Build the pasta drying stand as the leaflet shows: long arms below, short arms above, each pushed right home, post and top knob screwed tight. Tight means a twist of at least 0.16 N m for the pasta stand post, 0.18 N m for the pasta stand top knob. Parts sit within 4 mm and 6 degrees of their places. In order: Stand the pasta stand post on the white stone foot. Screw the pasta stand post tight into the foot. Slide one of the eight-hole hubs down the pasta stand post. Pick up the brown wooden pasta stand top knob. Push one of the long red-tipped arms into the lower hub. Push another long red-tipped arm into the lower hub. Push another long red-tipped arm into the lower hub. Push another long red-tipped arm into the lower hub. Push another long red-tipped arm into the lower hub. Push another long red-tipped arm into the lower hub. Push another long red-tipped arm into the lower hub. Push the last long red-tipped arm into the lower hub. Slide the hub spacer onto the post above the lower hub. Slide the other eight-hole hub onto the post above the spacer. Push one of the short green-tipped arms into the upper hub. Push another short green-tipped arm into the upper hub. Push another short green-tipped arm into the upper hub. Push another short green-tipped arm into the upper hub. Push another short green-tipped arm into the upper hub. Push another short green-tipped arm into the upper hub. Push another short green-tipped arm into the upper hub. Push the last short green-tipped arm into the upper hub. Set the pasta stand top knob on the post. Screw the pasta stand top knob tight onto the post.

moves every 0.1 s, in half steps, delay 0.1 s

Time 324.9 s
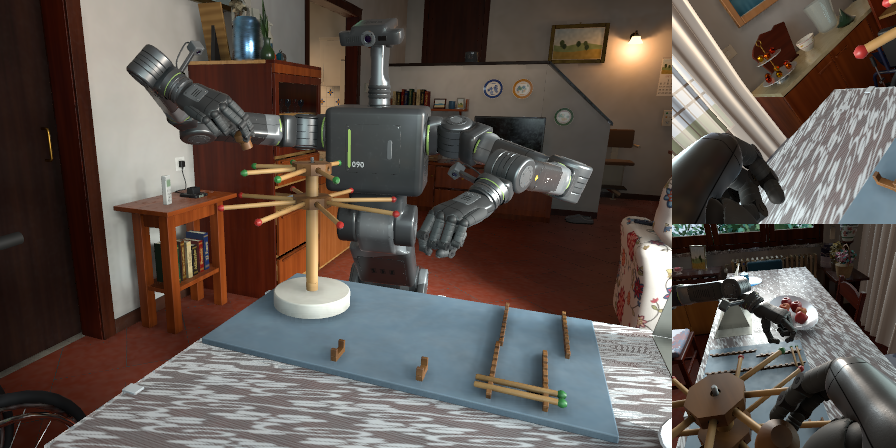C514 R450514503552576538567492426030t515525624i524570625m506570625r490543556l478542551e408512572 L548570446470594486570532564008t518469607i518436608m507456574r490460566l479460559e635541524

L574594436494458498500
L575592431493458496500
L573588430493458493500
L570588431493460493500
L560580443492466495500
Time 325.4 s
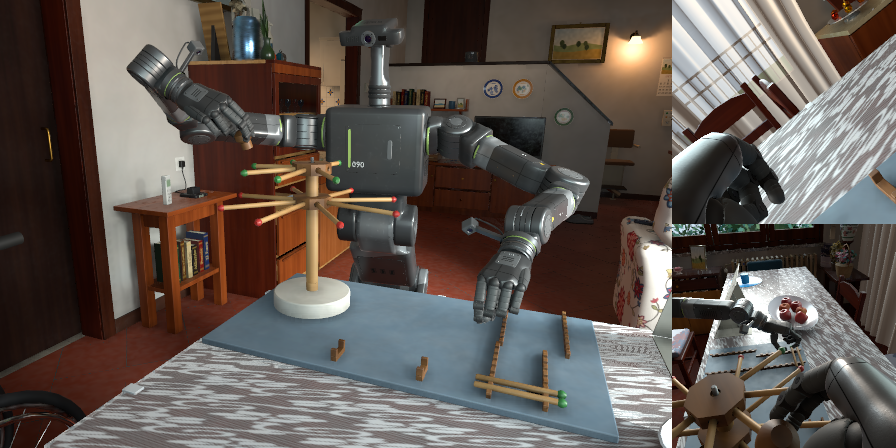C514 R450514503552576538567492426030t515525624i524570625m506570625r490543556l478542551e408512572 L567593429480594473545533583008t518469607i518436608m507456574r490460566l479460559e632549526

L540568459493478496500
L521548478
Rt502511498 L508520491
hold
L499496502
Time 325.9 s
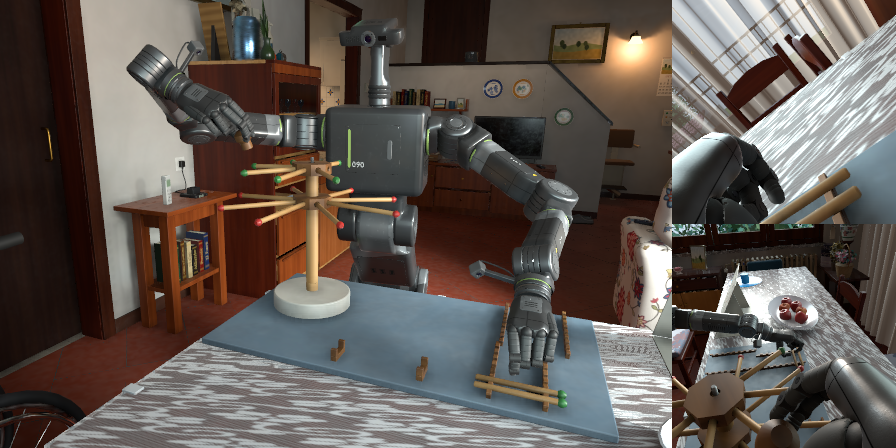C514 R450515503552576538567492426030t515525624i524569625m506569625r490543556l478542551e408512572 L575606422486594468535535587008t518469607i518436608m507456574r490460566l479460559e628554525

hold
hold
hold
L497496501
hold
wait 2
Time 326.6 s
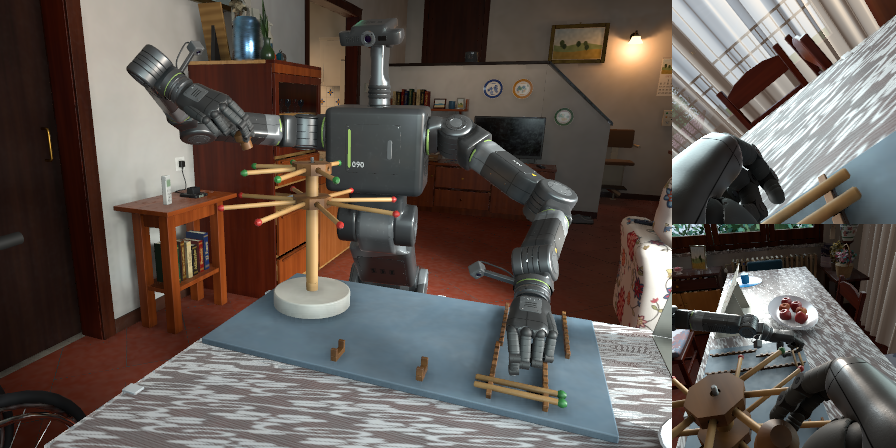C514 R450515503552576538567492426030t516525625i524569625m506569625r490543556l478542551e408512572 L575606421486594468535535587008t518469607i518436608m507456574r490460566l479460559e628554525

L497512501t500498500i500502500
L496526500501500498500t500498499i500502499r500500499
L497534501t500498500i500502500r500501500
L499526502t500499499i500501499r500500499e490506496
L501516503t500497499i500503499m500500498r500500498l500500498e495502497
Lt500501500i500501500m499500500r500499500l500501500e497500498
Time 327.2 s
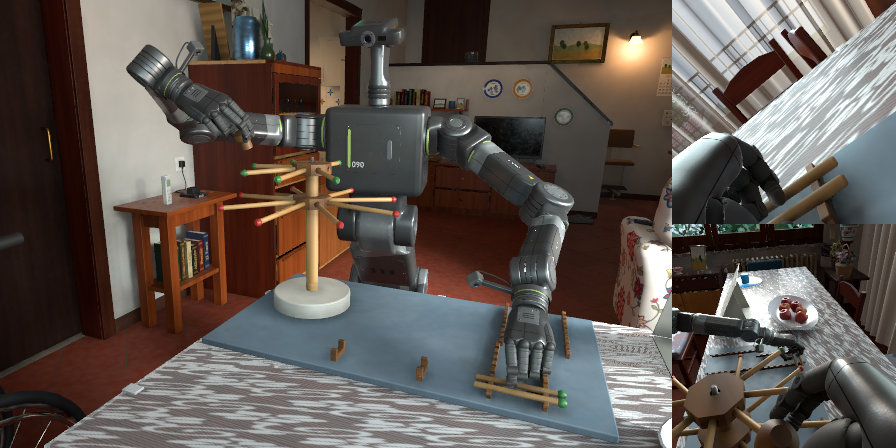C514 R450515503552576538567492426030t516525625i524569625m506569625r490543556l478542551e408512572 L574612421487594468536535587005t518467606i518439607m507456574r490460566l479460559e625556524

Lt500499499i500502500m500500499r500500499
Lt500501501i500499502m500500502r500500501
Ll500500501
Li500498502
L499500502t500496500i500504501
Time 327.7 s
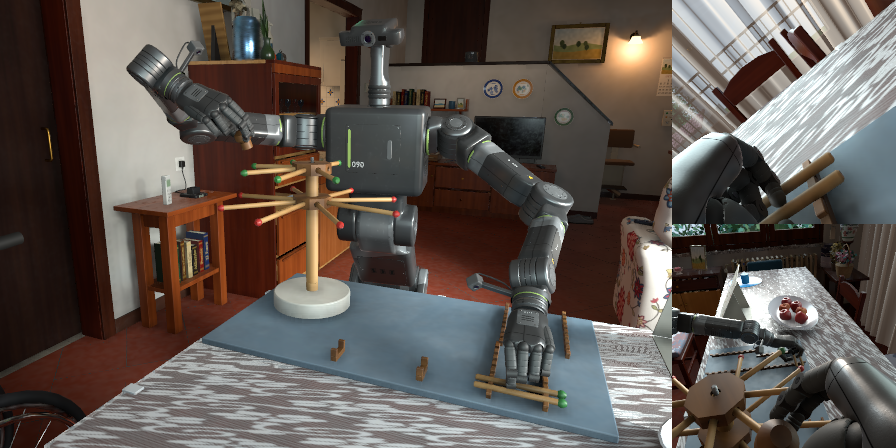C514 R450514503552576538567492426030t516525625i524569625m506569625r490543556l478542551e408512572 L574612421487594468536535587004t518467606i518440607m506456574r490460566l479461560e625556524

Lt500495500
Li501505500
Lt500501499i500501499
Lt500499498i500503498m500500499r500500499l500500499
Lt501496497i501505497m500500497r500500497l501500497
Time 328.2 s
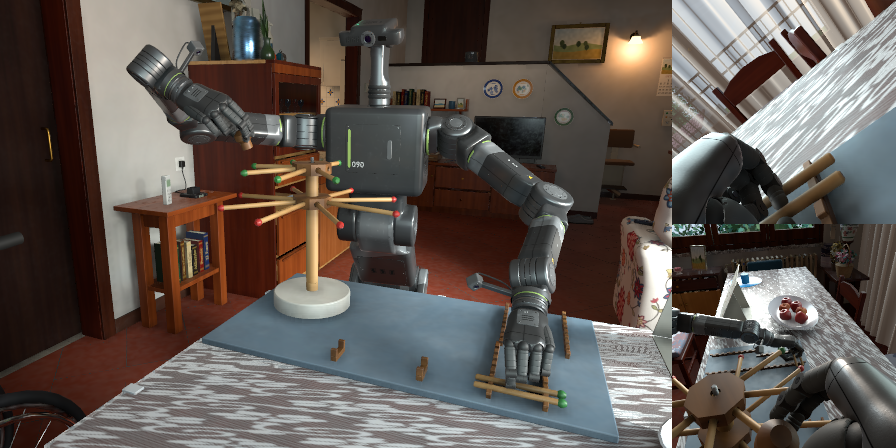C514 R450515503552576538567492426030t516525625i524569625m506569625r490543556l478542551e408512572 L574612421487594468536535587000t518465606i519443608m506456575r490460566l478461560e625556524

Lt501494497
Li501505498m500500497r500500497l501499497
Lm500500497r500500497l501499497
Lm500500497
L499488502m500500497r500500497l500500498
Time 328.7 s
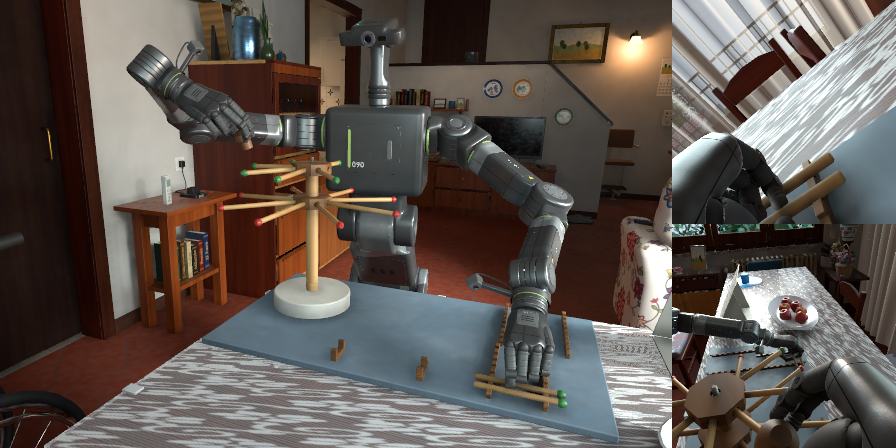C514 R450514503552576538567492426030t516525625i524569625m506569625r490543556l478542551e408512572 L574612421487594468536535587000t518464605i519444607m507456570r490460561l479460555e625556524

L499468502i501505498m500500497l500500498
L496436507t500494498m500500497r500499497l500500498
L490408520501502498500
L479388537504504498500m500500497l500499498
L467380555508508498500r499499498e537448502
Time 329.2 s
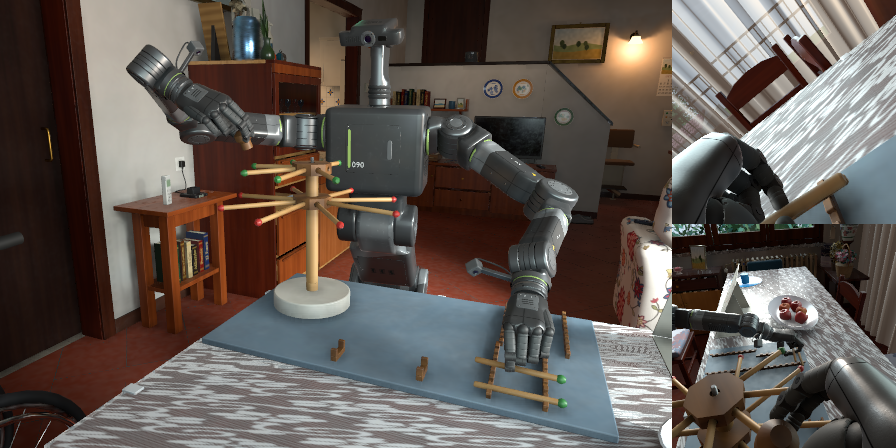C514 R450514503552576538567492426030t516525625i524569625m506569625r490543556l478542551e408512572 L573599423487594469536534587000t518464606i519444608m507456566r490459558l479460552e631551525

L457378568509508496500
L453384577512508496500m500499499r499499499l500499499
L447386583513508494500
L445392586513508494500
L440396590514508492500
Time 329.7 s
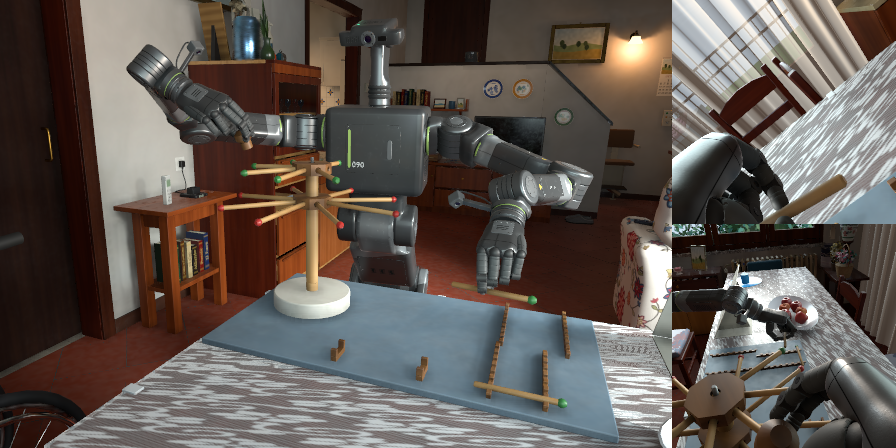C514 R450514503552576538567492426030t516525625i524569625m506569625r490543556l478542551e408512572 L562572440489597477543525587000t517464606i519444608m507455563r490458556l478459551e636540525

L435402594514506492500
L431406598514504492500e468462465
L428412599514500492500e457460459
L422416600514498492500
L420422601513496491500
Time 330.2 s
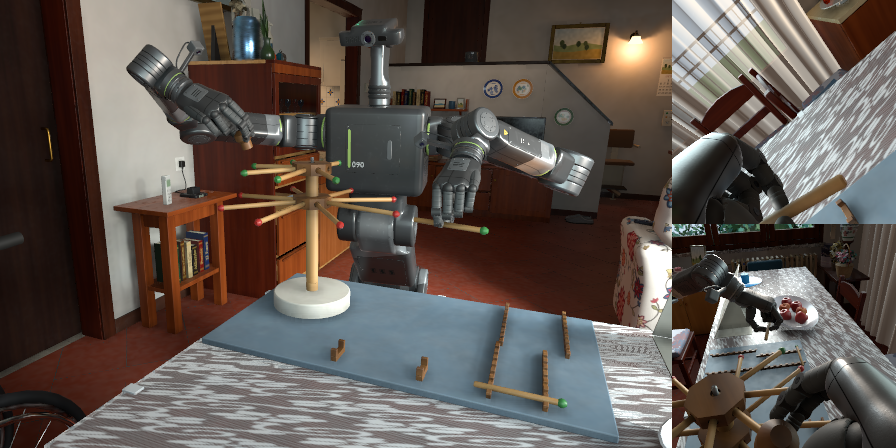C514 R450515503552576538567492426030t516525625i524569625m506569625r490543556l478542551e408512572 L547549463494599487546514588000t517464606i519444608m507455563r490458556l478458551e628531517

L415426600512494493500
L411432602510492492500
L404442603510490492500e390434454
L400456602510490492500e393400467
L408476589509490494500e411392484
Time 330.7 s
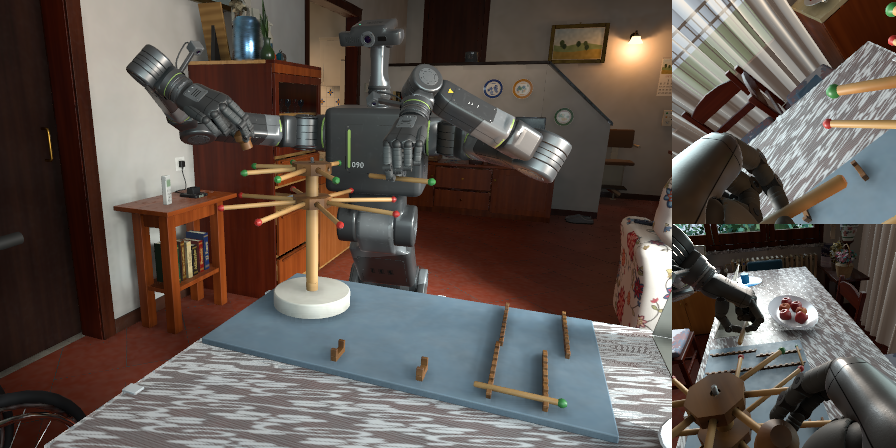C514 R450514503552576538567492426030t516525625i524569625m506569625r490543556l478542551e408512572 L526534487501600496541504591000t517464606i519444608m507455563r490458556l478458551e605517506

L430506565e438416496
Rt500512497m500495499 L458522537503496499500e464454501
L482516517e486482500
Le497492501
Lt502494497r500499500
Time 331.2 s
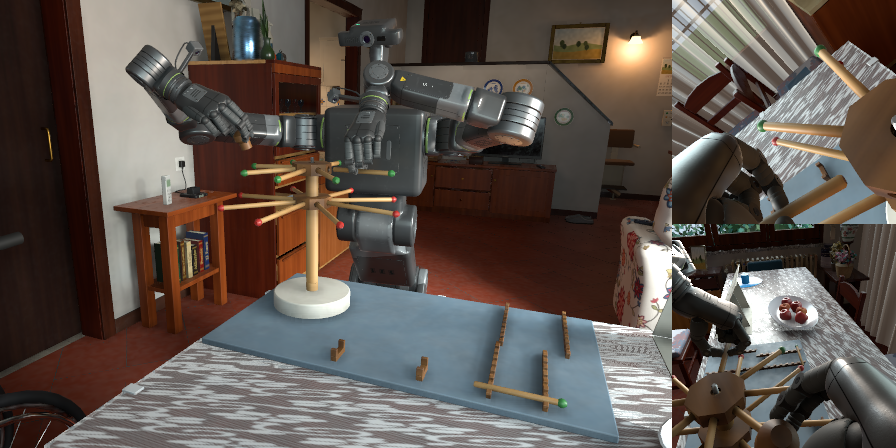C514 R450515503552576538567492426030t515525624i524570625m506570625r490543556l478542551e408512572 L512535499503600499536500593000t517464606i519444608m507455563r490458556l478458551e596504505

hold
L502498501l501501502
hold
hold
Ll501501501
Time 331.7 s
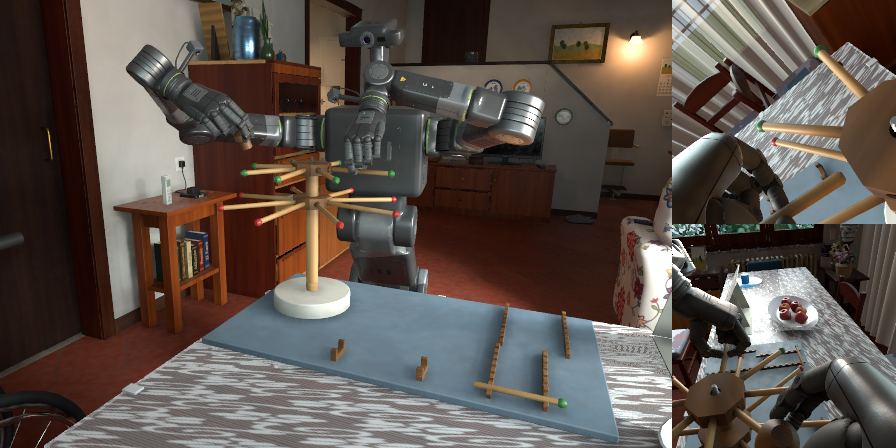C514 R450515503552576538567492426030t515525624i524570625m506570625r490543556l478542551e408512572 L512535499503600499537500593000t518464606i519444608m507455563r490457557l479459552e596504505

hold
Rt502511498
hold
hold
hold
hold
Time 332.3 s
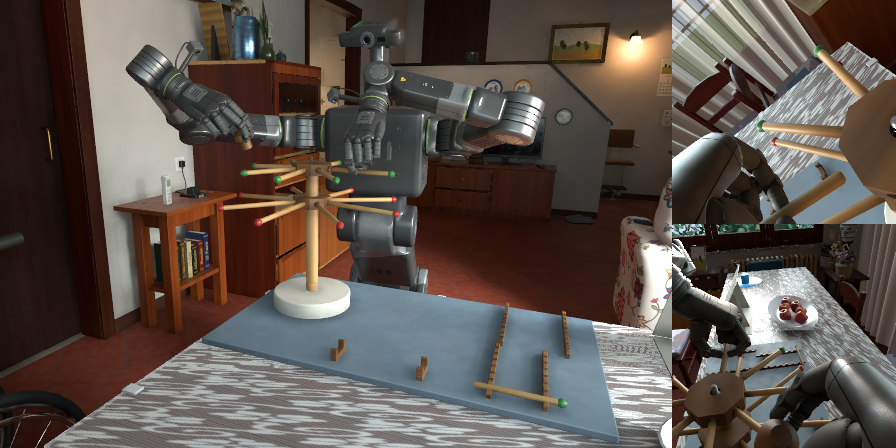C514 R450515503552576538567492426030t516525625i524570625m506569625r490543556l478542551e408512572 L512535499503600499537500593000t518464606i519444608m507455563r490457557l479460553e596504505

hold
hold
L505498503
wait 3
L493500507500498500500
L483500513
L473498516
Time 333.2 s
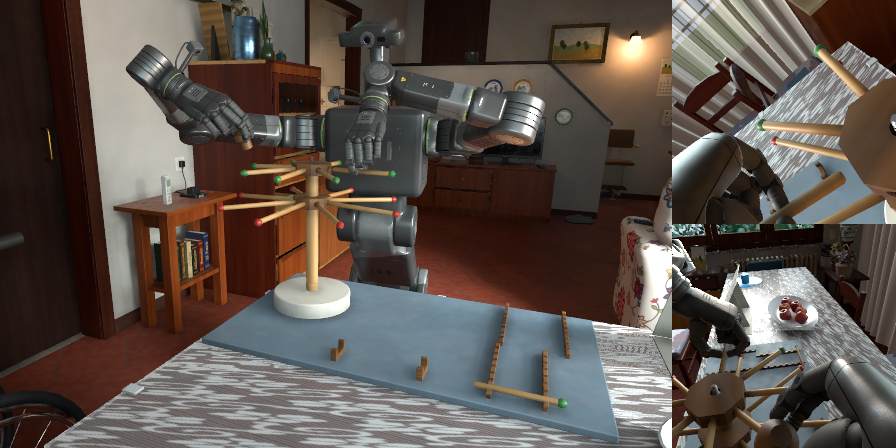C514 R450515503552576538567492426030t516525625i524570625m506569625r490543556l478542551e408512572 L511535500503600499536500593000t518464606i519444608m507455563r490457557l479460553e594504505

L471496515
L471498515
L474498512
L483498501499510502500
L492498490499524502500
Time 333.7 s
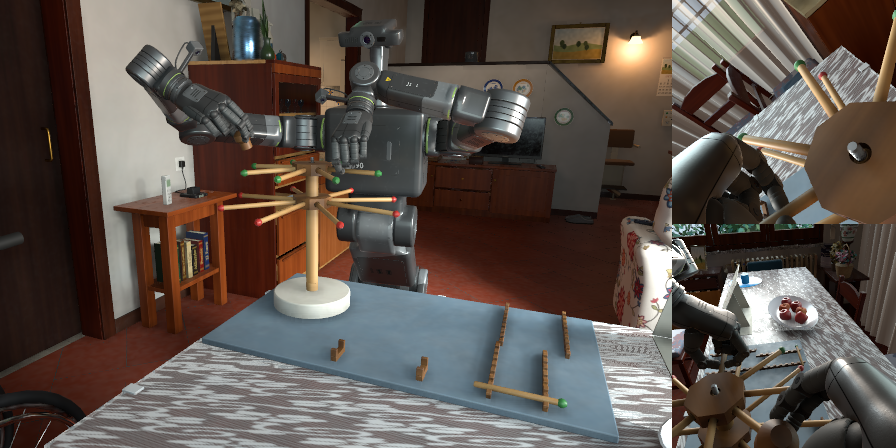C514 R450515503552576538567492426030t516525625i524570625m506569625r490543556l478542551e408512572 L505535502504600499536500593000t518463606i519444608m507455563r490457557l479460552e587503505

L493498481500538500500
L486498477500548500500
L481498474500554500500
L478498474499558502500
L478498479499554502500
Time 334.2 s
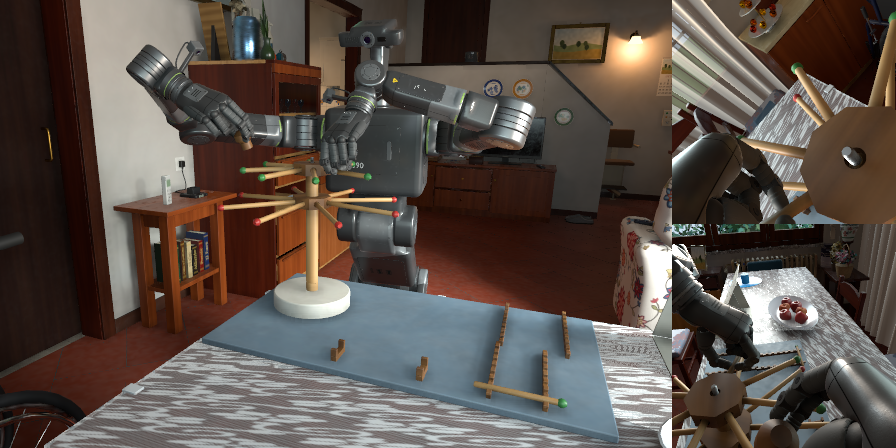C514 R450515503552576538567492426030t516525625i524570625m506569625r490543556l478542551e408512572 L501535497503600498567500575000t518463606i519444608m507455563r490457557l479460553e592509504

L477498483499550502500
L480498490499542502500
L484500492500534500500e491508499
L489500495500526500500e496504500
L492500497499520502500
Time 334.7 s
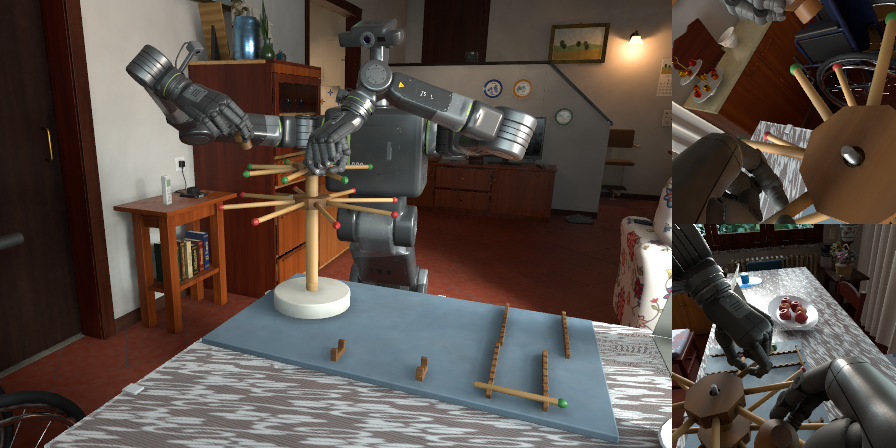C514 R450514503552576538567492426030t516525625i524570625m506569625r490543556l478542551e408512572 L495535493502600497589500546000t518463606i519444608m507455563r490457557l479460553e591512504

hold
L500498500500504500500
hold
hold
hold
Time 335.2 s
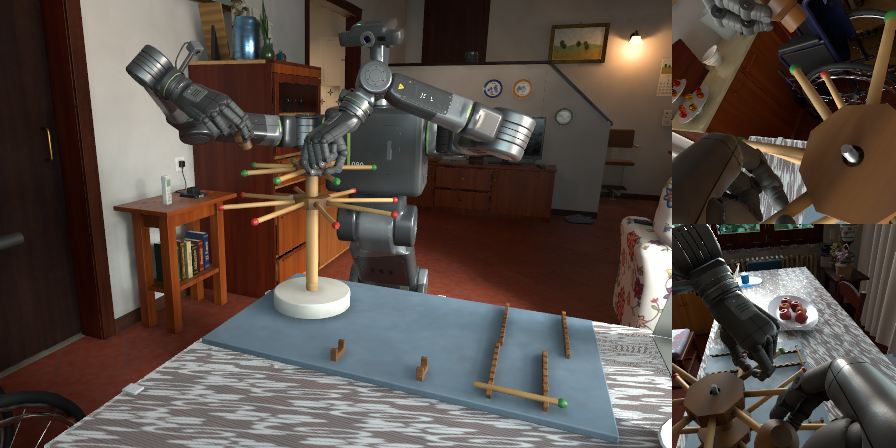C514 R450515503552576538567492426030t516525625i524570625m506569625r490543556l478542551e408512572 L494536493502600497592500539000t518463606i519444608m507455563r490457557l479460553e591512504

hold
Lt500497499i500503499l500501501
Lt499500500i500501500l500500501
Lt500501500i500499500l500499500
Lt500502500i500498500l500499500
Lt501502501i500497500
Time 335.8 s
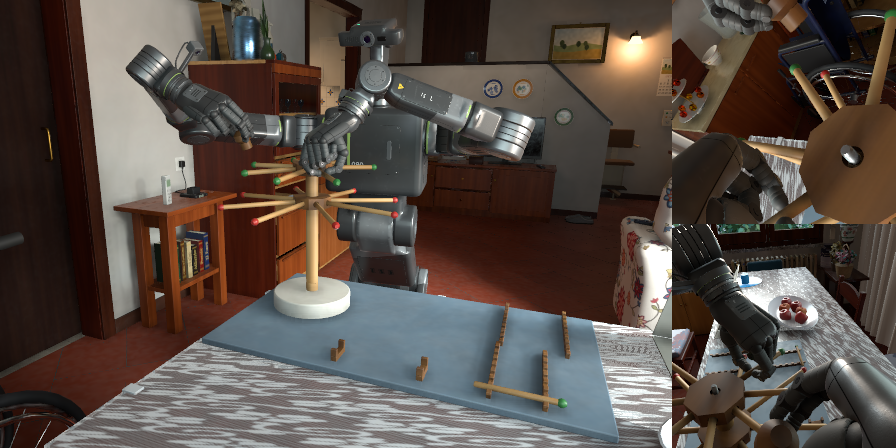C514 R450515503552576538567492426030t516525625i524570625m506569625r490543556l478542551e408512572 L494536493502600497592500539001t518465606i519442608m507455563r490457556l478460553e591512504

Lt501503500i500497500
Lt501504500i500497500
Lt500502500i500497500m500501504r500501502l501500502
Lt499501500i499497499m500500506r500502506l500500503
Lt499501500m500500506r500501504l500500503
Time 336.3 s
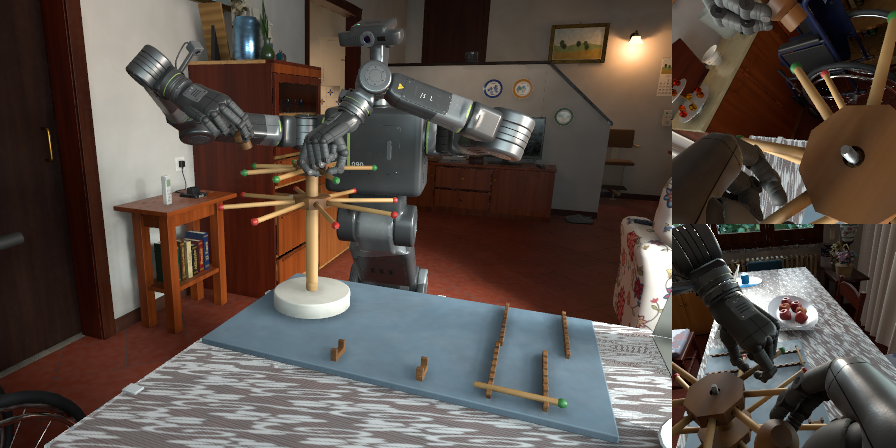C514 R450515503552576538567492426030t516525625i524570625m506569625r490543556l478542551e408512572 L494536493502600497592500539007t518468606i519438608m507456567r490458559l478460554e591513504

Li499499500m500500506l500500503
Lm500501505r500500502
L503486502r500500503
L503466502r500500502l501500502
L516448486501500503500m500500501r500500502
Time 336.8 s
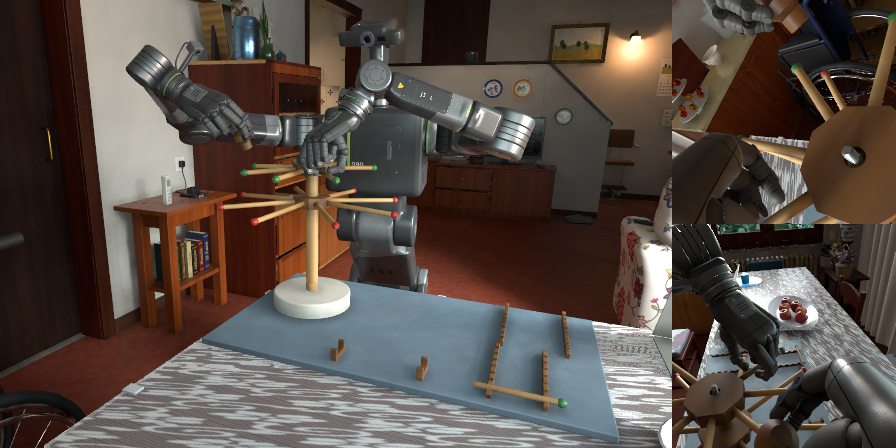C514 R450515503552576538567492426030t516525625i524570625m506569625r490543556l478542551e408512572 L494533493502600497592500539008t518469606i518436608m507457573r490459563l478460558e590511504

L537444460502502508500
Rt500512497 L567462429501504513500l500501501
L588490407503504518500r500501501
L599520400502502520500
L597542403502498520500r500501501l501500500e583554519
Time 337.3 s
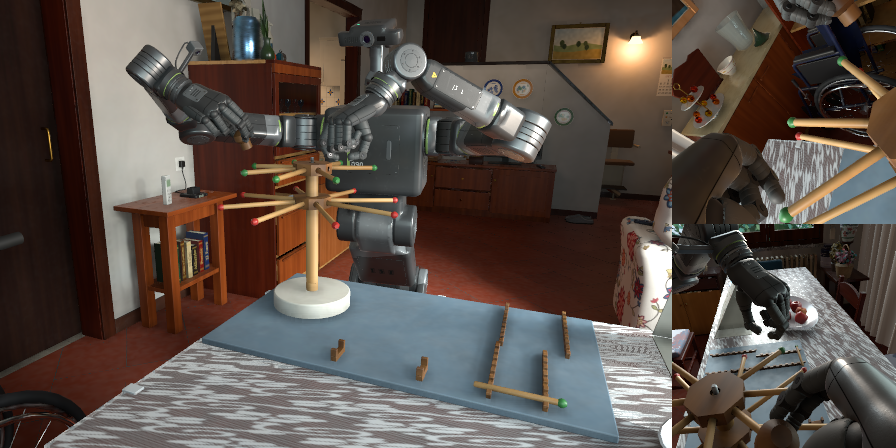C514 R450515503552576538567492426030t515525624i524570625m506570625r490543556l478542551e408512572 L509527476490600498592510537008t518469606i518436608m507457574r490459565l478461559e603516506

L596562409500494519500
L590574418501490517500
L588586425500484514500
L583592429499480513500
L581598433498474511500
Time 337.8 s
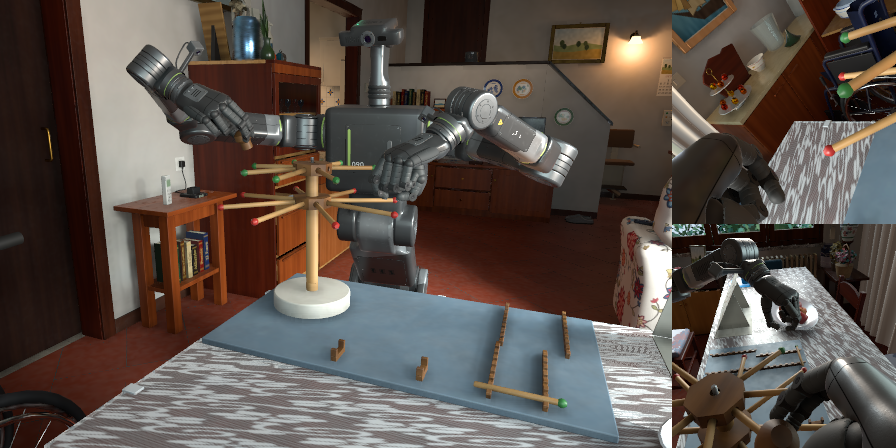C514 R450515503552576538567492426030t515525624i524570625m506570625r490543556l478542551e408512572 L532548454476597496585523548008t518469606i518436608m507457574r490460566l479461559e620530512

L579600436497470508500
L577602438496466507500e540534530
L577602438493462503500
L576600437492460502500
L574596436492460502500
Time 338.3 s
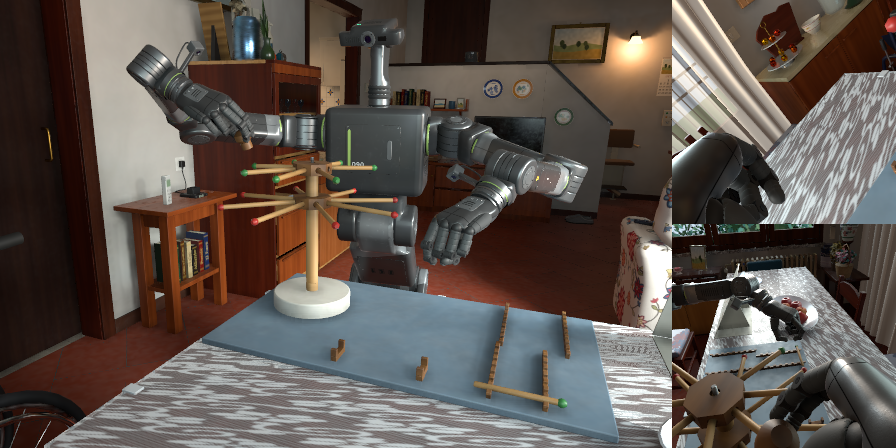C514 R450514503552576538567492426030t515525624i524570625m506570625r490543556l478542551e408512572 L551573437475596485566528570008t518469606i518436608m507457574r490460566l479461559e629539520

L575596431491460499500
L573594430489460498500
L570594431489460498500
L567596431489460498500
L554588442490468496500
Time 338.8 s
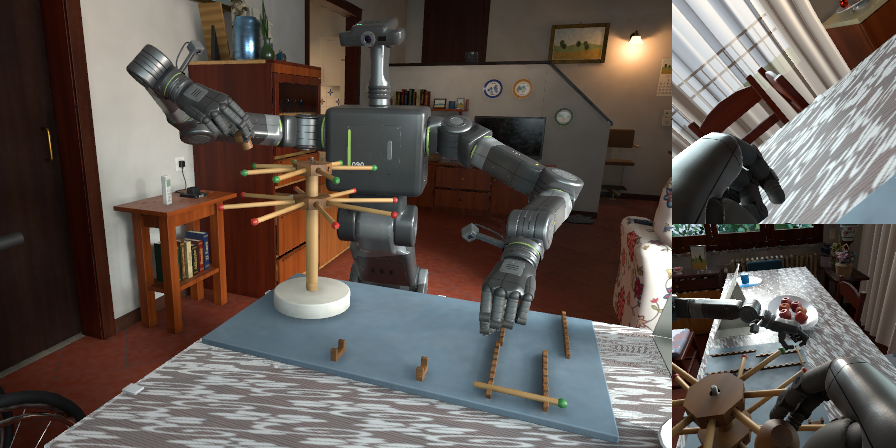C514 R450514503552576538567492426030t515525624i524570625m506570625r490543556l478542551e408512572 L569597420483594471541533585008t518469606i518436608m507457574r490460566l479461559e627548521

L535574460493480496500
L517550480
L507524493
hold
Rt502512498m499495499
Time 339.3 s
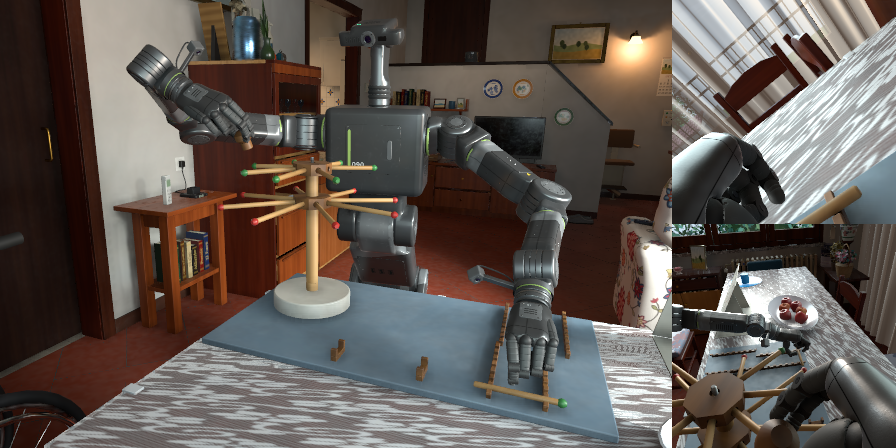C514 R450514503552576538567492426030t515525624i524570625m506570625r490543556l478542551e408512572 L573606415487594468536535587008t518469606i518436608m507457574r490460566l479461559e622553521

hold
hold
hold
L496496502
hold
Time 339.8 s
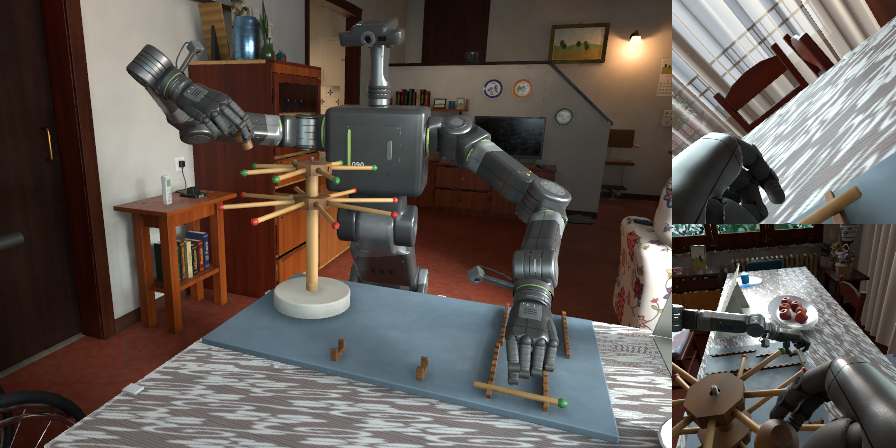C514 R450515503552576538567492426030t516525625i524570625m505569626r490543556l478542551e408512572 L572606415487594468536535587008t518469606i518436608m507457574r490460566l479461559e622553520

L496496502
hold
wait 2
L501510503t500499500i500502499
L501524503t500497499i501504498m500500499r500500499l500500499
Rt500512497 L501532503t500499500i500501499m499500500r500500501l500500501
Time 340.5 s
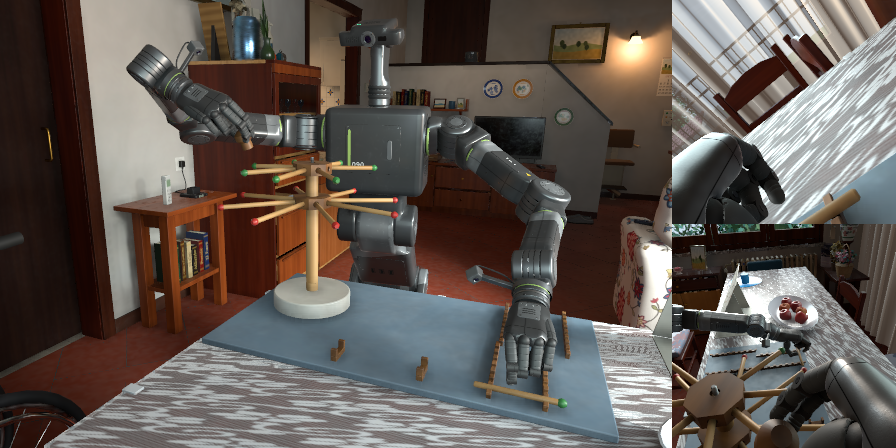C514 R450514503552576538567492426030t516525625i524570625m505569626r490543556l478542551e408512572 L572607416487594468536535587007t518469606i518437608m507457574r490460566l479461559e621554520

L499526502t500497499i500502499m500500499r500500499l500500499
L499514502t500500501i500500501m500500501r500500501l500500501
Lt500499500i500501500r500499500l501500500
Lt500498499i500503499m500500498r500499498l500500498
L501498503t500501501i500500501m500500501r500500501l501500500
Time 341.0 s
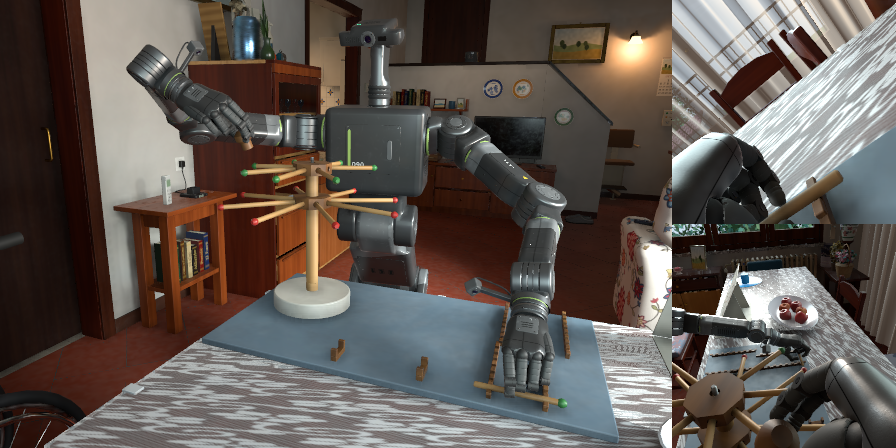C514 R450514503552576538567492426030t515525625i524570625m505570626r490543556l478542551e408512572 L572612415487594468536535587004t518466606i518439607m507457574r490460566l479461560e619555520

Lt500501501m500500501r500501501l500500501
Lt499497501i500504501
Lt500496500
Lt500496500i501505500
Lt500501499i500501499
Lt501498498i501503497m500500499r500499498l500500499
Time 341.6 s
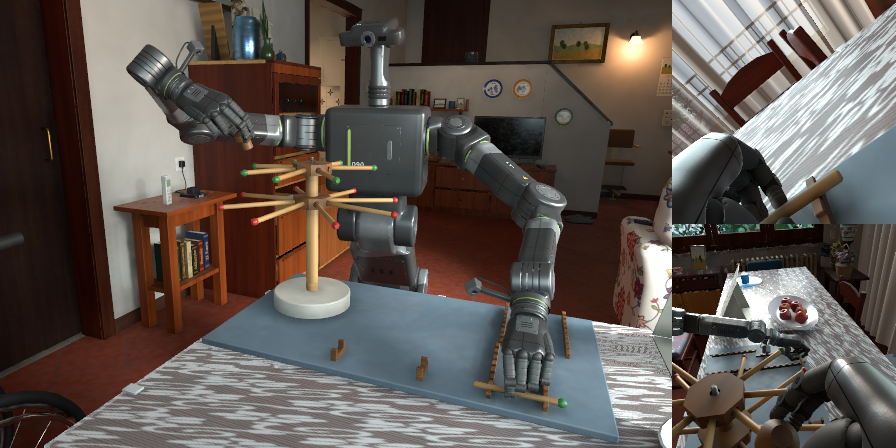C514 R450514503552576538567492426030t515525625i524570625m505570626r490543556l478542551e408512572 L572612416487594468536535587000t517464607i518442609m507457574r490460566l479461560e619555520

Lt501496497i501505496m500500497r500500497l501500497
Lt501494497i501505497r500500497
Lm500500497r500500497l501499497
Li501505498m500500497r500500497l501500497
Lm500500497r500500497
